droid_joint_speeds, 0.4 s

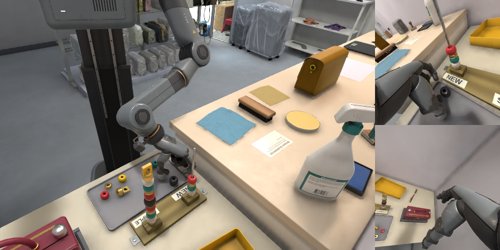R joints 77 64 -36 101 -109 98 -134, 549 -130 551, 0 0 -100, 100 0 0, 96, tips 17 -13 122, 29 106 123, 6 107 125, -18 107 121. L joints 20 29 -56 91 2 -101 143, 502 202 39, 18 -3 -98, -8 -100 1, 22, tips 17 -20 108, 26 -73 109, 6 -43 75, -13 -40 66. Torso joints 791. Base. Camera 977 97 606, -76 22 -61, 24 97 4

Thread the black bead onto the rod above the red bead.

[0.00, 0.00, 0.00, 0.00, 0.00, 0.00, 0.00, 0.00, 0.000, 0.000, 0.000, 0.000, 0.000, 0.000, 0.000, 0.000, 0.000, 0.000, 0.000, 0.000, -0.01, -0.04, 0.00, -0.04, -0.01, -0.03, 0.05, 0.76, 0.000, 0.000, 0.000, 0.000, 0.000, 0.000, 0.000, 0.000, 0.000, 0.000, 0.000, 0.000, 0.000, 0.000, 0.000, 0.000]
